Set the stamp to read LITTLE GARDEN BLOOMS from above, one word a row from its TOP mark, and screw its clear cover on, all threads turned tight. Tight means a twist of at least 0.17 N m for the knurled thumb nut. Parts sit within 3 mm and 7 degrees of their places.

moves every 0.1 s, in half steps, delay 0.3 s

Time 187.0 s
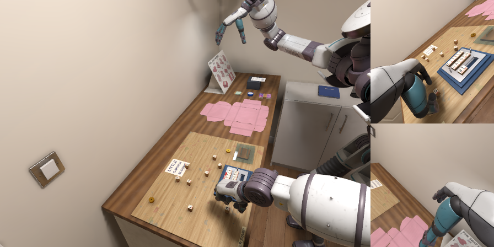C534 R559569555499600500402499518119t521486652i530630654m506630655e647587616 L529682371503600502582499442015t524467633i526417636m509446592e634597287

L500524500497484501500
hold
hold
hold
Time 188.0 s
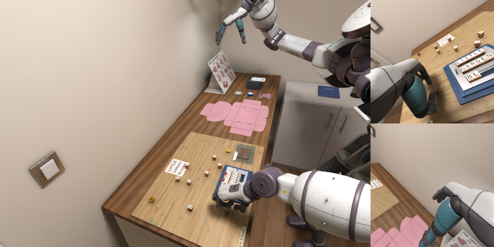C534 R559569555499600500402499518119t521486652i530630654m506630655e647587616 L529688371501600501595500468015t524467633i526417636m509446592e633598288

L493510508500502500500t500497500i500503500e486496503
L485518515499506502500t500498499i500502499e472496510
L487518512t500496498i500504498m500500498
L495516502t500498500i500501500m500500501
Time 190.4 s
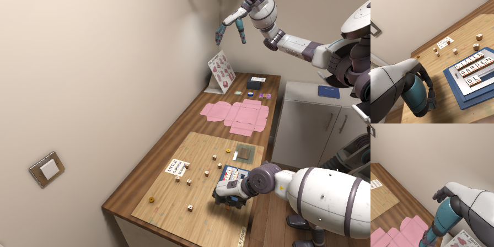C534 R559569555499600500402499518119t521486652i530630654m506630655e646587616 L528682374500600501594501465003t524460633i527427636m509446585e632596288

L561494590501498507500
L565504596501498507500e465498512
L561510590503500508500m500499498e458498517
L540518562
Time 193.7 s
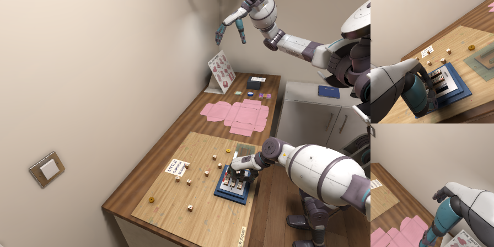C534 R559569555499600500402499518119t521486652i530630654m506630655e646587616 L548686404501600500594499465003t524460633i527427636m509445579e618598294

hold
hold
L500500500t501495498i501506498
L503498499t500498499i500502499
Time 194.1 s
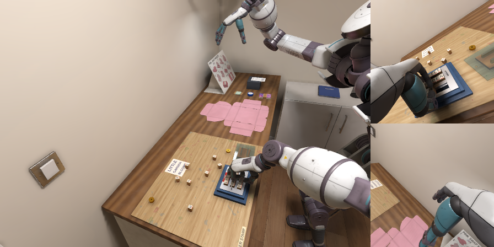C534 R559569555499600500402499518119t521486652i530630654m506630655e646587616 L547687403500600502594501465003t524460633i527427636m509445579e620598293

L506496496t500501500i500499500
L506494496
L505482498t500502500i500499500
L500472506500496500500t500502500i500499499
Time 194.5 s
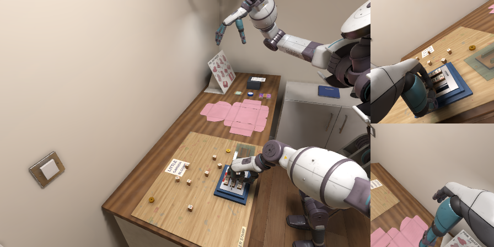C534 R559569555499600500402499518119t521486652i530630654m506630655e646587616 L548687403500600502594501465004t524460634i527427636m509445579e621598293

L480472539500472500500t500503500i499496500m500501503
L459480574498450499500t500503500i499495500m500500507
L449490594498440499500t500501500m500502509e351528599
L448498595498438499500m500501509e360556614
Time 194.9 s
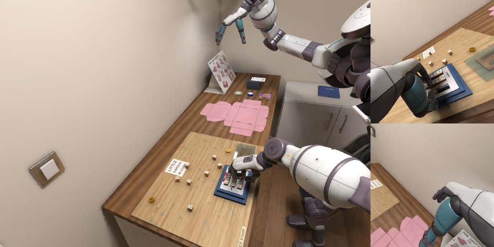C534 R559569554499600500402499518119t521486652i530630654m506630655e646587616 L548682403500600503595501469006t524462633i527425635m509445579e617597295

L454510591498438499500m500500507
L457518588498440499500
L467528569498454499500
L483534536497476501500m500500501
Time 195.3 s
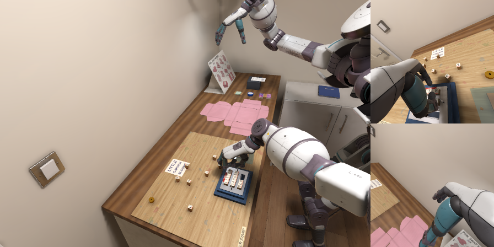C534 R559569555499600500402499518119t521486652i530630654m506630655e646587616 L537681422501600502599499513009t524463633i526421636m509447589e587606318

L493528512
hold
hold
L502500501500500500500
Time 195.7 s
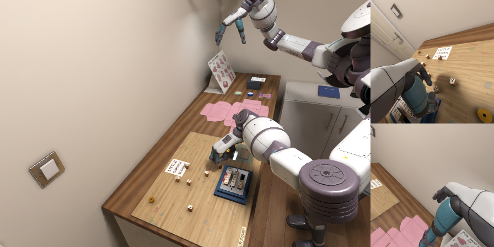C534 R559569555499600500402499518119t521486652i530630654m506630655e646587616 L531687433501600501592498539009t524463633i526421636m509446592e576613333

hold
L494508500
L482516497
L482520497e497502503
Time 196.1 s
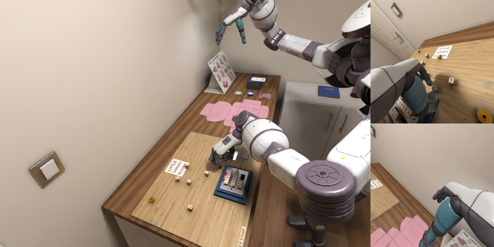C534 R559569554499600500402499518119t521486652i530630654m506630655e646587616 L531688433501600501592499540009t524463633i526421636m509446592e576613333

L490518498e497500503
L498512499
hold
hold
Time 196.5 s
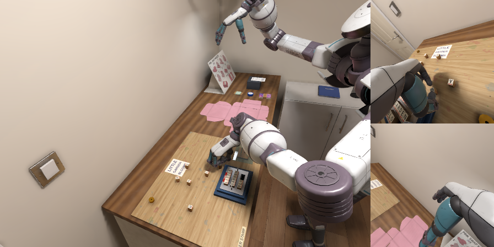C534 R559569555499600500402499518119t521486652i530630654m506630655e646587616 L528691433501600501592499540009t524463633i526421636m509446592e575614334

hold
Li500501500
Lt500496500i500504500
Lt500495500i501506500
Li501506500
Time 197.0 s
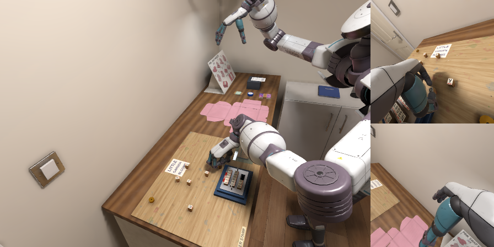C534 R559569555499600500402499518119t521486652i530630654m506630655e646587616 L528692433501600501592499540009t524463633i526421636m509446592e575614334

Lt500497500i501506500
Lt500502500i500501499
Lt500499499i500503498m500500499
Lt501497497i501504497m500500496
